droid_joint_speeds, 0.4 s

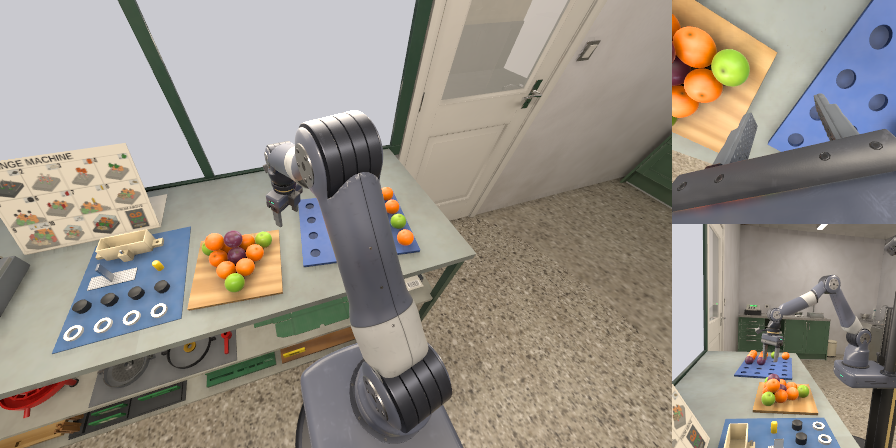R joints -12 44 72 4 60 -32, 586 122 126, 7 7 -99, 67 -75 -1, 70. Torso joints 530. Base. Camera 16 131 703, 63 -19 -75, -29 -96 0

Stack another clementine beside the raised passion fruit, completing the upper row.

[0.45, 0.01, 0.05, 0.02, -0.04, -0.31, 0.37, 0.000, 0.000, 0.000, 0.000]
